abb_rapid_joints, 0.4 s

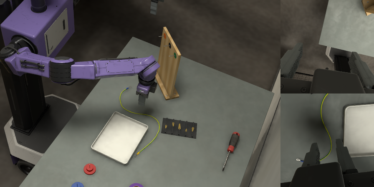R joints 116 16 59 65 -27 -98 67, 604 -109 116, -1 0 -100, 4 -100 0, 35. L joints 151 50 46 90 -13 -122 70, 489 322 275, 0 0 -100, 0 -100 0, 94. Torso joints 653. Base. Camera 918 -1211 1541, -18 61 -77, 92 38 8
T_ROB_R: MoveAbsJ [116.1,15.9,58.5,65.1,-26.9,-98.1,67.1], vmax, fine, tool0;
T_ROB_R: g_MoveTo 34.9;
T_ROB_L: MoveAbsJ [151.2,49.6,45.9,89.7,-13.1,-121.9,69.8], vmax, fine, tool0;
T_ROB_L: g_MoveTo 94.0;
Set_torso [653.1];
Set_base [0.0,0.0,0.0];

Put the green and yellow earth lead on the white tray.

T_ROB_R: MoveAbsJ [107.8,10.4,59.2,53.5,-30.3,-95.9,61.7], vmax, fine, tool0;
T_ROB_L: MoveAbsJ [151.3,49.6,45.9,89.7,-12.9,-122.0,69.9], vmax, fine, tool0;
Set_base [0.2,0.0,0.0];
